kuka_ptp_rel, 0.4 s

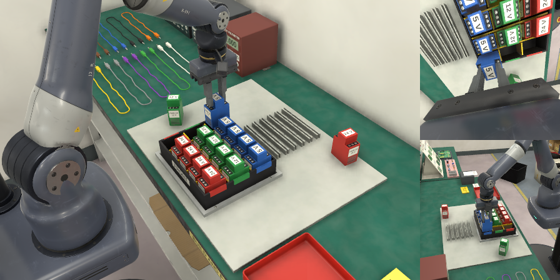R joints -19 38 86 0 57 108, 497 153 140, 0 0 -100, -100 -3 0, 27. Torso joints 511. Base. Camera 81 -622 756, 34 68 -65, 86 -50 -7

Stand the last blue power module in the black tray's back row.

PTP_REL {A1 0.01, A2 4.27, A3 1.47, A4 -0.01, A5 -5.74, A6 0.01}
GRIP(0.0)
